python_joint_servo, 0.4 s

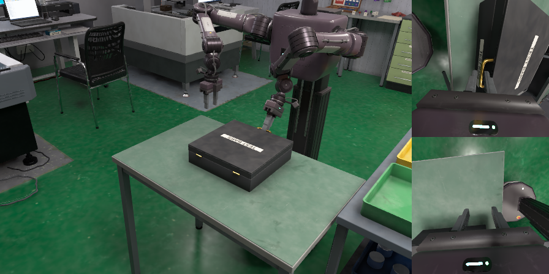R joints 116 64 -128 124 -72 1 57, 378 -276 130, 0 0 -100, -100 0 0, 52. L joints 101 -12 -125 125 -78 -35 142, 331 10 82, 55 0 -83, 83 3 55, 16. Torso joints 710. Base. Camera 1538 732 797, -65 -58 -48, -67 74 1
right.servo_j([2.029, 1.117, -2.241, 2.170, -1.252, 0.014, 0.992])
right.gripper.move(0.052)
left.servo_j([1.767, -0.209, -2.177, 2.182, -1.366, -0.613, 2.475])
left.gripper.move(0.016)
torso.move(0.710)
base.move(0.000, 0.000, 0.000)

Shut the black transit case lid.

right.servo_j([2.027, 1.116, -2.242, 2.169, -1.250, 0.013, 0.992])
left.servo_j([1.776, -0.179, -2.121, 2.222, -1.399, -0.572, 2.476])
left.gripper.move(0.019)
